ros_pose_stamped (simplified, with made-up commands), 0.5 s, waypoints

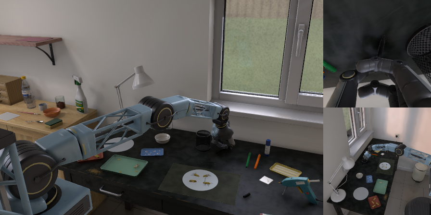R 1079 -281 25, 42 -4 -91, 23 97 6, 0, tips 0 -11 171, 30 -26 125, 0 9 177, -30 -26 125. Camera -378 -690 865, 81 45 -37, 48 -88 -3
pose: {position: {x: 1.0793, y: -0.2809, z: 0.0252}, orientation: {x: 0.121, y: 0.969, z: 0.006, w: 0.214}}
gripper: {position: 0.0000}
thumb: {thumb_x: 0.0000, thumb_y: -0.0109, thumb_z: 0.1709}
index: {index_x: 0.0303, index_y: -0.0263, index_z: 0.1249}
middle: {middle_x: 0.0000, middle_y: 0.0094, middle_z: 0.1770}
ring: {ring_x: -0.0303, ring_y: -0.0263, ring_z: 0.1248}

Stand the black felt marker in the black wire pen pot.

pose: {position: {x: 0.9760, y: -0.3019, z: 0.0248}, orientation: {x: 0.382, y: 0.900, z: -0.056, w: 0.204}}
thumb: {thumb_x: 0.0000, thumb_y: -0.0028, thumb_z: 0.1679}
index: {index_x: 0.0303, index_y: -0.0263, index_z: 0.1231}
middle: {middle_x: 0.0000, middle_y: 0.0058, middle_z: 0.1765}
ring: {ring_x: -0.0303, ring_y: -0.0263, ring_z: 0.1231}
